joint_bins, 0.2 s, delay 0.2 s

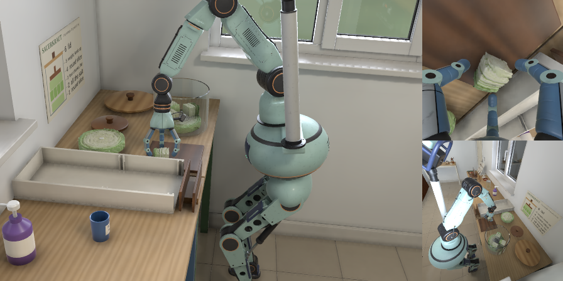R joints -23 25 117 19 28 -95, 365 226 41, -4 22 -98, -19 96 22, 83, tips 0 -50 147, 43 25 147, -43 25 146. Torso joints 244. Base. Camera 80 1771 924, 6 -88 -47, -99 -10 5

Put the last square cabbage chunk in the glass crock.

128 128 128 128 128 128 151 128 128 128 128 128 128 128 128 128 128 128 128 128
